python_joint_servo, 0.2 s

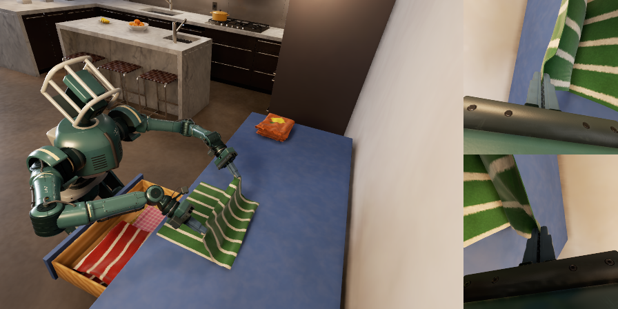R joints 103 40 -102 94 -135 52 -18, 671 -172 982, 87 8 -49, 49 0 87, 2. L joints 71 43 -57 90 -120 47 -61, 671 171 979, 79 -42 -45, -49 0 -87, 2. Torso joints 270. Base. Camera 930 -752 1761, -25 78 -57, 93 37 10
right.servo_j([1.806, 0.703, -1.774, 1.647, -2.350, 0.906, -0.314])
right.gripper.move(0.002)
left.servo_j([1.240, 0.755, -0.995, 1.576, -2.086, 0.828, -1.059])
left.gripper.move(0.002)
torso.move(0.270)
base.move(0.000, 0.000, 0.000)

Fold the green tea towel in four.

right.servo_j([1.818, 0.740, -1.770, 1.729, -2.287, 0.964, -0.321])
right.gripper.move(0.001)
left.servo_j([1.228, 0.795, -0.995, 1.664, -2.082, 0.900, -0.986])
left.gripper.move(0.004)
